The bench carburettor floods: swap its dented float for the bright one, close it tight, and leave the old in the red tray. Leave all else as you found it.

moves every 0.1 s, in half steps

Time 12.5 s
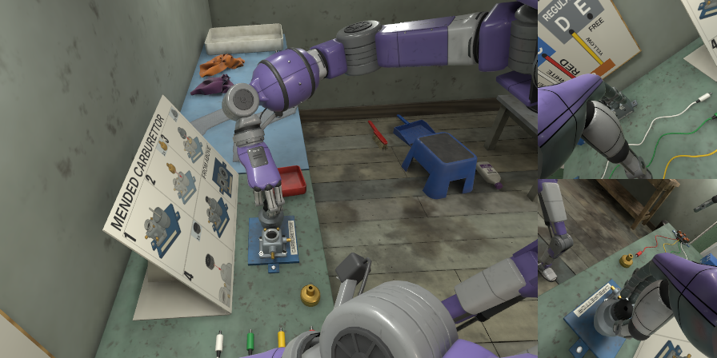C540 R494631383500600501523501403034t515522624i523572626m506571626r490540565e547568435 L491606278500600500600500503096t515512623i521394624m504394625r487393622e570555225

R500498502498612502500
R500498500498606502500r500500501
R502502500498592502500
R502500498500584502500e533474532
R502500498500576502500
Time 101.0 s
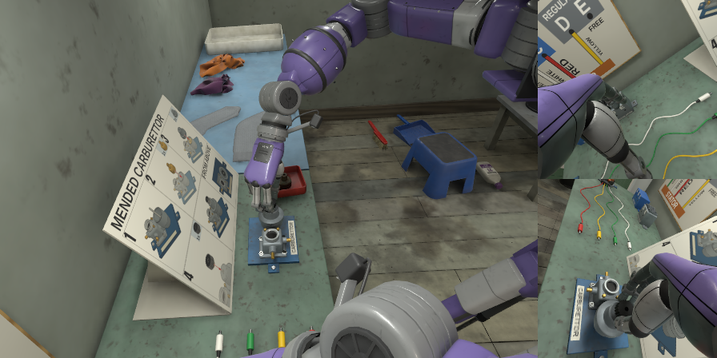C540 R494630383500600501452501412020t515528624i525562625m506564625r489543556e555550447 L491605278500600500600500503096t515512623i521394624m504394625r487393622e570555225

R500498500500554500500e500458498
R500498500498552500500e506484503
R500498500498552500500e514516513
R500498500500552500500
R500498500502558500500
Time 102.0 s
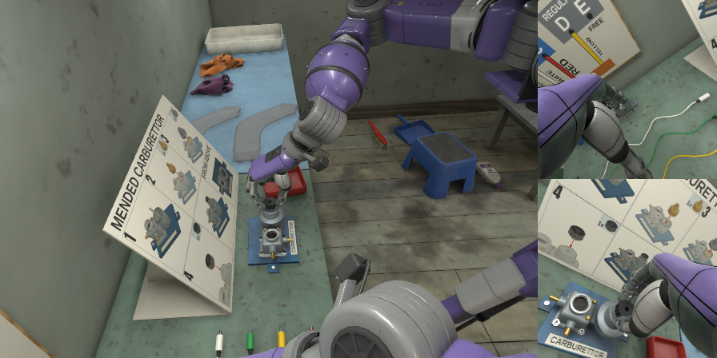C540 R494630383500600499402500519020t514528624i524562625m506564625r489543556e551556443 L491606278500600500600500503096t515512623i521394624m504394625r487393622e570555225

R500496500502616498500
R502496498502598498500t504514496e449518430
R502496498502578500500
R502496498502548498500
hold
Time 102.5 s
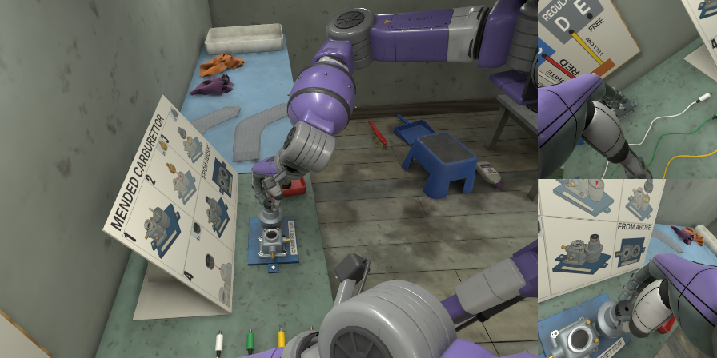C540 R494630383499600500443500582020t515528624i524563625m506564625r489543556e540561428 L491606278500600500600500503096t515512623i521394624m504394625r487393622e570555225

R502496498500504498500
hold
hold
R502496498500496500500t502511497i498492498m500494498
R502496498500490500500t501504499i499497499m500498499
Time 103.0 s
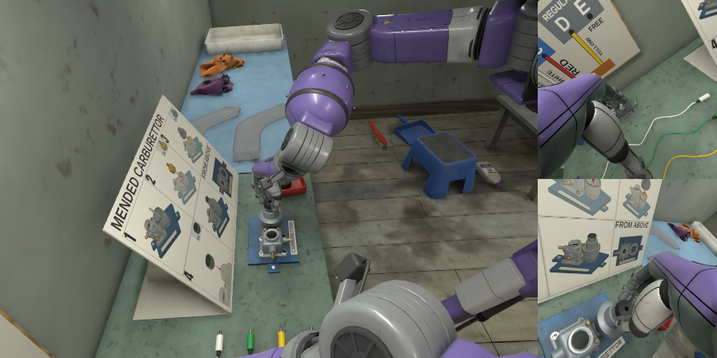C540 R494630383500600500444500583020t515528624i524563626m506564625r489543556e540561427 L491605278500600500600500503096t515512623i521394624m504394625r487393622e570555225

R502496498500472500500t500499500i500501500m500501500
R500498498500448500500e520482534
R500498500500418500500t500498500i500501500m500501500
R502500500500400498500t500497500i500502500m500502500
R502502502500390498500t500495500i500506500m500505500r500500501e558476571
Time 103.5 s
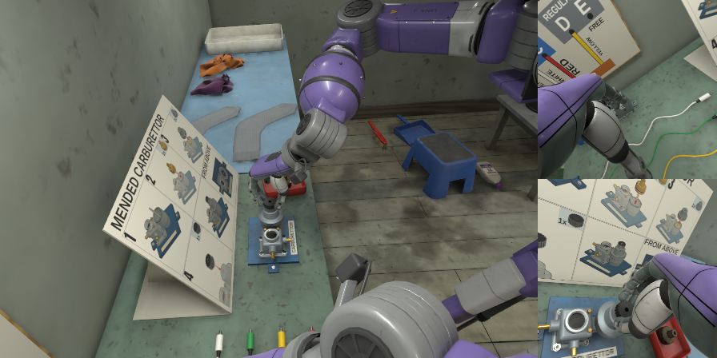C540 R494630383500600500409500542025t516526624i525565626m506567626r489543556e547558438 L491606278500600500600500503096t515512623i521394624m504394625r487393622e570555225

R502502502500388500500i500506499m500505499r500499505
R502502502498390500500r501497506e552472552
R504502501498390500500i499502500r501498507e535462533
R500500502498410500500r500499505
R498498502498434500500r500500504
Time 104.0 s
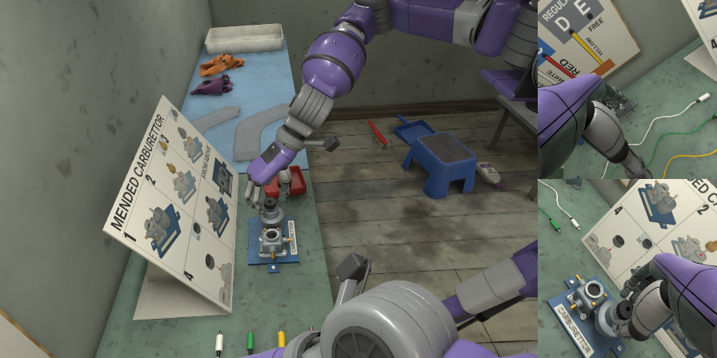C540 R495630383500600501413501451035t515522624i524572625m506572625r490540564e557549449 L491605278500600500600500503096t515512623i521394624m504394625r487393622e570555225

R498500502498448500500e493466493
R498500502498450500500
R497500504500450500500e496506497
R500500502500448500500
R502500500500442500500
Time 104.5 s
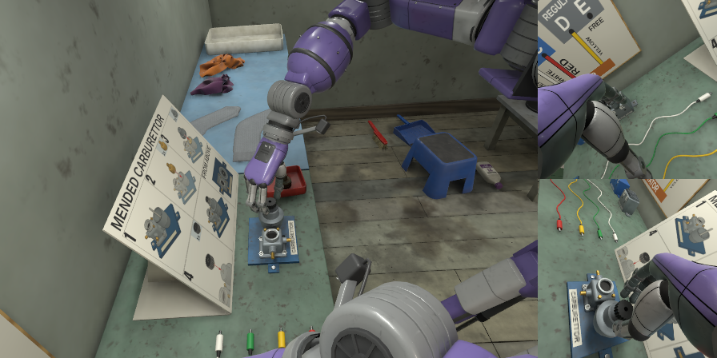C540 R494630383500600501444501417035t515522624i524572625m506572625r490540566e556548447 L491606278500600500600500503096t515512623i521394624m504394625r487393622e570555225

R500500500500442500500
R500502500500428500500
R500500500500408500500e462536461
R500500498498392500500
R498500498498386500500e435522419
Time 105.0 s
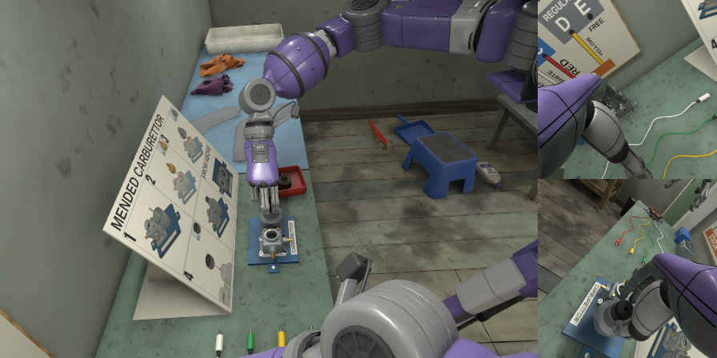C540 R494630384500600500513500401035t515522624i524572625m506572625r490540566e548558440 L491605278500600500600500503096t515512623i521394624m504394625r487393622e570555225

R500502500500388500500
R500500500502386500500
R500502500504384501500e442504392
R498502500504384501500
R498500502504386501500
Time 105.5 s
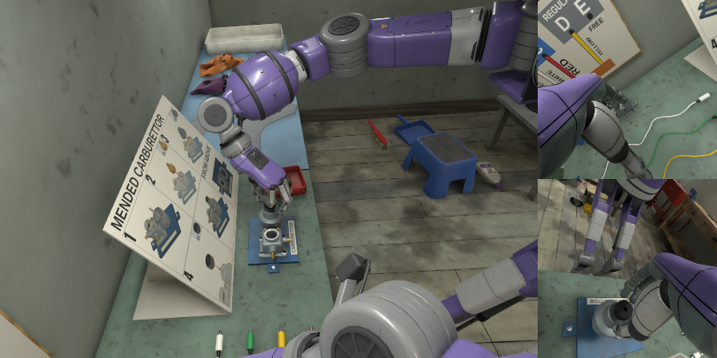C540 R494630383500600498590499457035t515522624i524572625m506572625r490540566e534561415 L491605278500600500600500503096t515512623i521394624m504394625r487393622e570555225

R500500502504384501500e474490426
R500500502504394501500
R498500502504414503500
R498500502504442503500
R497498504504470501500
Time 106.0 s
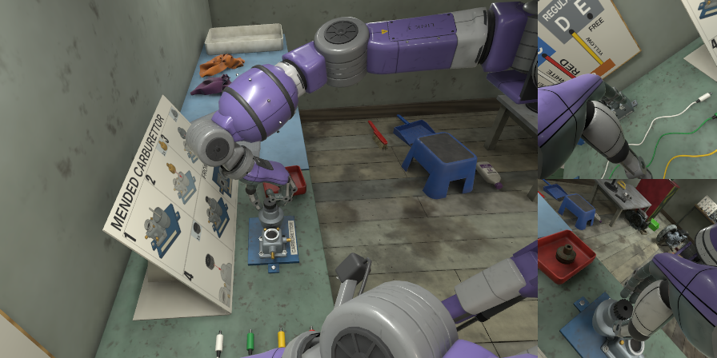C540 R494630383500600499593500538035t515522624i524572625m506572625r490540566e531558405 L491605278500600500600500503096t515512623i521394624m504394625r487393622e570555225

hold
hold
R500500500
Rt500504500i500495500m501496500
hold
